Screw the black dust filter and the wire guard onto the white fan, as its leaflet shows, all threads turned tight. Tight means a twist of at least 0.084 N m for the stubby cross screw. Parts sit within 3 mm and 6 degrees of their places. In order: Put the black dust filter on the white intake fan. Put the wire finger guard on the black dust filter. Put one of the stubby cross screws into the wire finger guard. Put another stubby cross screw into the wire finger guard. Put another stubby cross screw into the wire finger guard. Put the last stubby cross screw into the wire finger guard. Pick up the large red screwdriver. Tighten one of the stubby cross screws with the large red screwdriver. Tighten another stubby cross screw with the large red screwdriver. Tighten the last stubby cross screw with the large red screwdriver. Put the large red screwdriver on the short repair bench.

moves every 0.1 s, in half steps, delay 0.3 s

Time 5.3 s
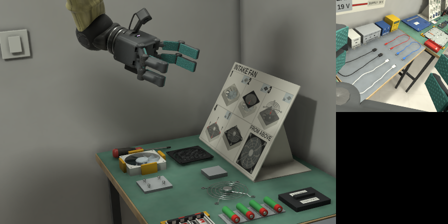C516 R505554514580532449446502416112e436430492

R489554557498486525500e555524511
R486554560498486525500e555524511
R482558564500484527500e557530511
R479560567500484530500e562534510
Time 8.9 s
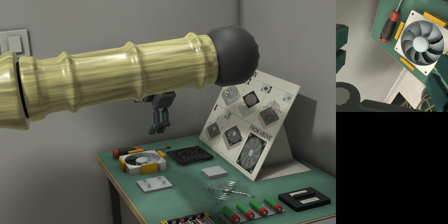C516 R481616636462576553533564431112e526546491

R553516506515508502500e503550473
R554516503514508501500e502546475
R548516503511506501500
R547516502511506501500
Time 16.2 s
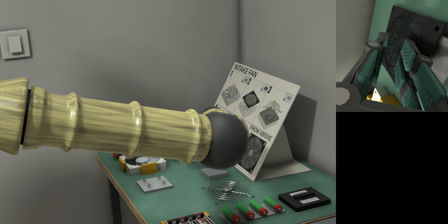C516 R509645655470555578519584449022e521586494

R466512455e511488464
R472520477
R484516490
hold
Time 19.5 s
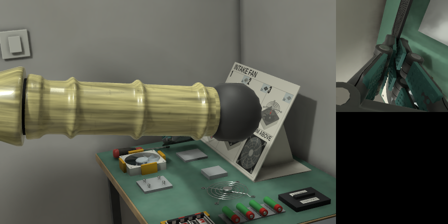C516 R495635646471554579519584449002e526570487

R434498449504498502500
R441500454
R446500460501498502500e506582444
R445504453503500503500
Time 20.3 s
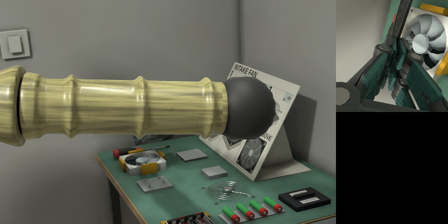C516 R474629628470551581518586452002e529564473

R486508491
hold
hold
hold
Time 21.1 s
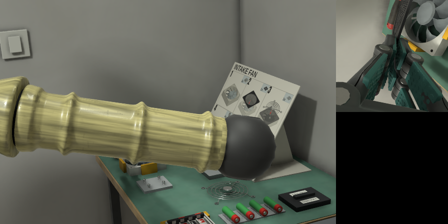C516 R462630618469548582517588455002e528579464

R498512504
R498506507500500500514
R497504505
hold
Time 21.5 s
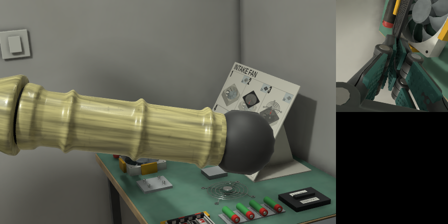C516 R462635620467548581517588455002e528578466

hold
R500500500499500499500e499504501
R500506500489502494500e501492510
R500514500478502490500
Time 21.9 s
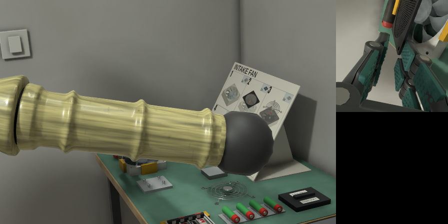C516 R462636621467548581517588455020e528579467

R500518500471502488500
R500520500467502487500e502446554
R500522497466502485500e499448557
R500522497467500487500
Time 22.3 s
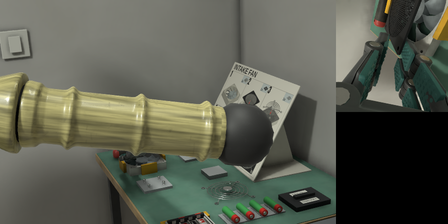C516 R462638620470558576521582446020e528576470

R500520494476500491500
R502516493488500495500
R504512489495500497500
R505506490
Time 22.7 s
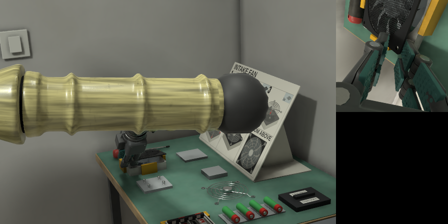C516 R462642620477576561527565429020e528564481

R502504490
R502504490
R505496485
R507490483
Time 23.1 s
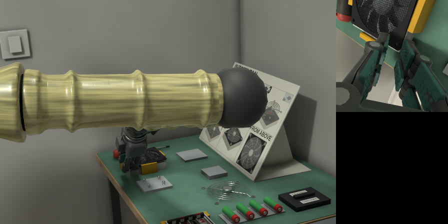C516 R463645618478579558528562427020e528562483

R504490489
hold
hold
hold
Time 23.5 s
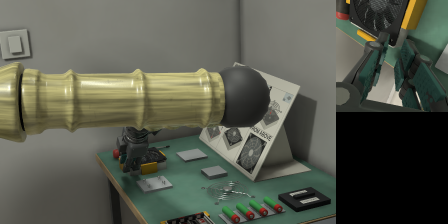C516 R464644615478578558528562427020e529561480

R509486513e500492506
R519474531e497484518
R527480551e494486535
R531494566e490496546
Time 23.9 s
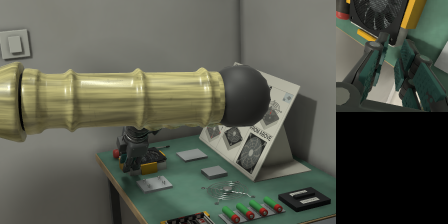C516 R464643615478579558528562427020e529561480

R534500572e488498550
R533502564e487502549
R520506544e491506532
R510512523e495510515
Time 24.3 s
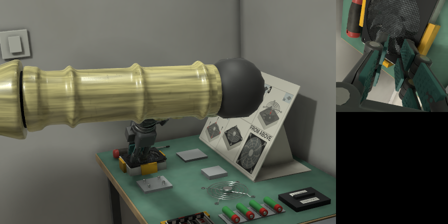C516 R471640627478579558528562426020e528558486

R502512506
R497508500
R493506498
R493506498
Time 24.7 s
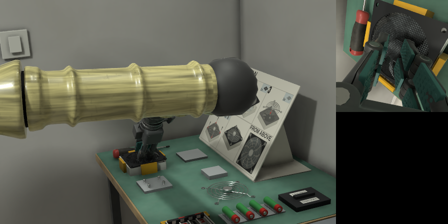C516 R475642635478579558528562426020e525560494

R496502496
R498496494
R501486492
R502482490
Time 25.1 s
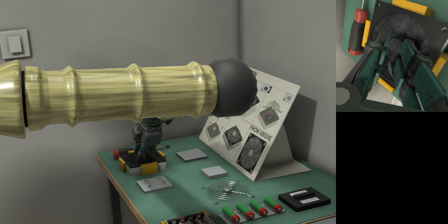C516 R474643634478579558528562427020e525560494

R502486493
hold
hold
hold
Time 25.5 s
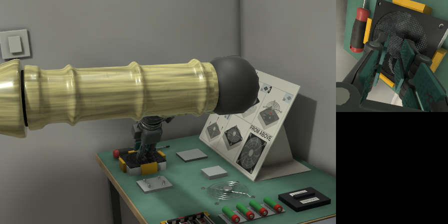C516 R474641632478579558528562427020e526558492

hold
R502478496e502494493
R505456490499500498522e505478485
R520442477498498494500e509458474
R536446463497494487500e512452463
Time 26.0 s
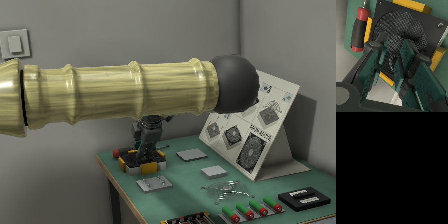C516 R474640632478579558528562427020e526558492

R559466446494490478500e512450450
R573494435492486473500e510458445
R582510430491484468500e509466444
R584510432489484467500e508466445
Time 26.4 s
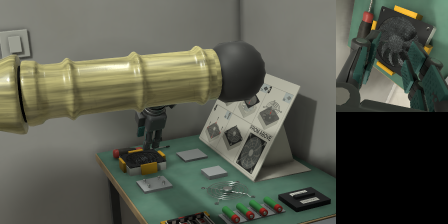C516 R480629626482581556534558426042e528551486

R582510430489486467500e504466454
R581512431489486467500e505474448
R584510432492486467500e502472451
R582512430489486467500e502476448
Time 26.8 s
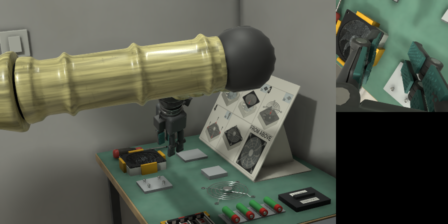C516 R497630611496587549555543428042e530543474

R582510430489484467500e500480449
R582510433491486468500e499482450
R579516436491486468500e499488453
R572522442492488470500e500496457
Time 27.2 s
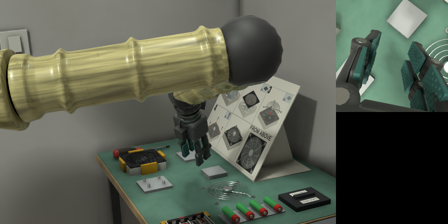C516 R515632596512589544570524433042e530537463

R552536465494492478500e501510480
R529548490496496490500e502522506
R514546504e502524517
R507530508e502518511
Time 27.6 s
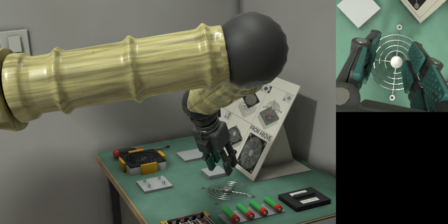C516 R531636583527587541580504440042e530535452

R500514503e501510510
hold
R499502501
hold
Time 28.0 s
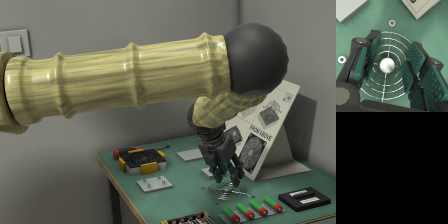C516 R534645583529587541581501441042e531539454

hold
hold
R500504500499500499500
R500510500
R500512500
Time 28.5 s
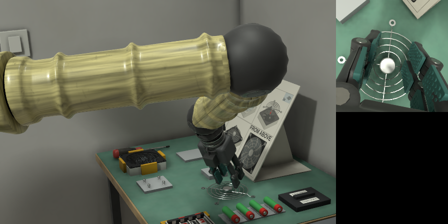C516 R534645583529587541581501441042e531539454

R500510500
R500506500
hold
hold
